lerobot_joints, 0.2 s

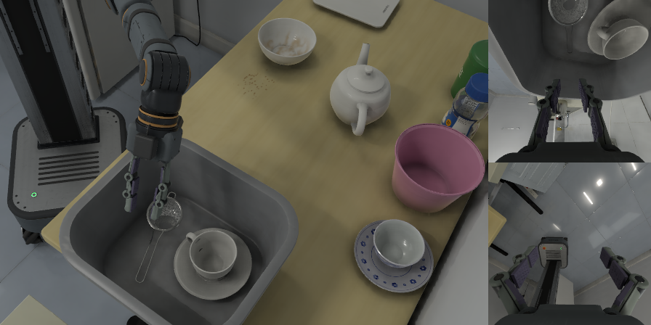R joints 56 0 60 0 -116 0, 642 -217 243, 0 0 -100, 0 -100 0, 106. L joints 41 17 64 33 -78 144, 711 295 175, 49 -27 -83, 48 88 0, 34. Torso joints 813. Camera 1181 339 940, -56 15 -81, 19 98 5
{"right_j1.pos": 56.5, "right_j2.pos": 0.0, "right_j3.pos": 59.6, "right_j4.pos": 0.0, "right_j5.pos": -116.0, "right_j6.pos": 0.0, "right_grip.pos": 100, "left_j1.pos": 41.5, "left_j2.pos": 17.3, "left_j3.pos": 63.9, "left_j4.pos": 33.1, "left_j5.pos": -78.2, "left_j6.pos": 144.3, "left_grip.pos": 32, "t1.pos": 812.6}

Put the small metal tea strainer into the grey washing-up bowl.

{"right_j1.pos": 56.5, "right_j2.pos": 0.0, "right_j3.pos": 59.7, "right_j4.pos": 0.0, "right_j5.pos": -116.0, "right_j6.pos": 0.0, "right_grip.pos": 100, "left_j1.pos": 42.6, "left_j2.pos": 17.5, "left_j3.pos": 64.5, "left_j4.pos": 33.2, "left_j5.pos": -80.0, "left_j6.pos": 144.8, "left_grip.pos": 32, "t1.pos": 812.6}
